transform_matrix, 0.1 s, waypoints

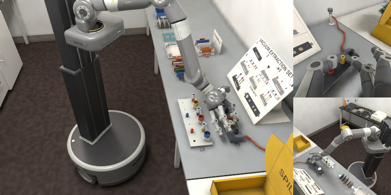R 869 21 82, 82 -10 -56, -10 -99 2, 5, tips 0 -14 174, 30 95 176, 0 15 177, -30 95 176. Base. Camera 1005 -917 1006, -42 62 -67, 84 54 -3
matrix: 0.563 -0.102 0.820 0.869 -0.038 -0.995 -0.097 0.021 0.825 0.024 -0.564 0.082; gripper: 0.005; thumb: 0.000 -0.014 0.174; index: 0.030 0.095 0.176; middle: 0.000 0.015 0.177; ring: -0.030 0.095 0.176
base: 0.000 0.000 0.000

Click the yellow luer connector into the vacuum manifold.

matrix: 0.577 -0.106 0.810 0.863 -0.040 -0.994 -0.102 0.022 0.816 0.026 -0.578 0.062; gripper: 0.000; thumb: 0.000 0.015 0.159; middle: 0.000 -0.032 0.146
base: 0.000 0.000 0.001
